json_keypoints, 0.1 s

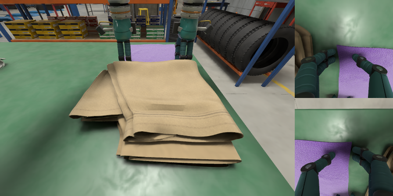R 623 -127 838, 4 3 -100, -100 -6 -4, 42, tips 0 -30 146, 12 29 146, -12 29 146. L 616 76 838, 3 -3 -100, 100 3 3, 41, tips 0 30 145, 12 -28 146, -12 -29 146. Base. Head 0 43. Camera 190 0 1039, 73 0 -68, 0 -100 0
{"right": {"points": [618.6, -130.1, 957.9, 654.2, -125.0, 839.3, 592.3, -128.5, 836.7], "thumb": [0.0, -30.2, 145.7], "index": [11.5, 29.0, 146.3], "middle": [-11.5, 28.9, 146.4]}, "left": {"points": [612.0, 78.9, 957.4, 646.4, 76.8, 838.5, 585.5, 74.7, 836.6], "thumb": [0.0, 29.6, 145.2], "index": [11.5, -28.4, 146.1], "middle": [-11.5, -28.6, 146.3]}, "base": [0.0, 0.0, 0.000], "head": [0.000, 0.749]}

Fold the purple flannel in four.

{"right": {"points": [619.8, -130.2, 957.0, 654.4, -125.0, 838.1, 592.4, -128.5, 836.1], "thumb": [0.0, -29.8, 145.7], "index": [11.5, 29.3, 146.4], "middle": [-11.5, 28.8, 146.2]}, "left": {"points": [612.1, 78.9, 955.2, 646.3, 76.8, 836.2, 585.2, 74.8, 834.4], "thumb": [0.0, 29.4, 145.2], "index": [11.5, -28.5, 146.3], "middle": [-11.5, -28.4, 146.3]}}
